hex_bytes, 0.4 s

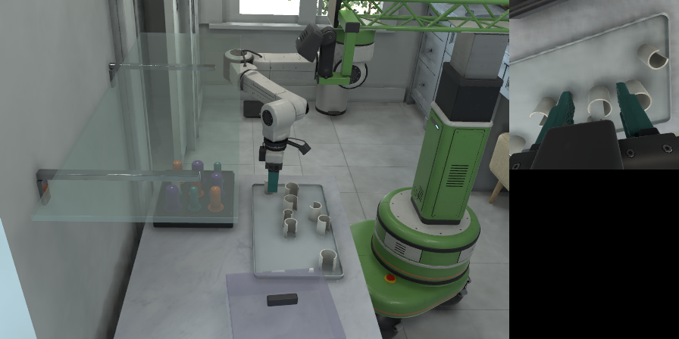R 80 819 1255, 0 100 0, 10 0 100, 56. Base. Camera 929, 1 53 85, 100 -3 0

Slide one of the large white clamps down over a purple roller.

59280E9187F281087F666800800800
